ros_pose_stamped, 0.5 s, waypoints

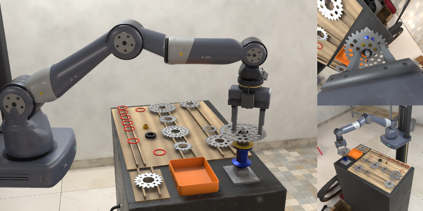R 718 -36 158, 1 0 -100, 95 -30 1, 62. Base. Camera 508 -1065 624, -4 93 -36, 100 4 -1
pose: {position: {x: 0.7184, y: -0.0359, z: 0.1575}, orientation: {x: 0.806, y: 0.592, z: 0.004, w: 0.001}}
gripper: {position: 0.0618}
base: {forward: 0.0000, left: 0.0000, turn_left: 0.000}

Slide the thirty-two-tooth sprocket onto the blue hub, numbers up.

pose: {position: {x: 0.7211, y: -0.0356, z: 0.1528}, orientation: {x: 0.809, y: 0.588, z: 0.003, w: 0.001}}
base: {forward: 0.0000, left: 0.0001, turn_left: 0.000}
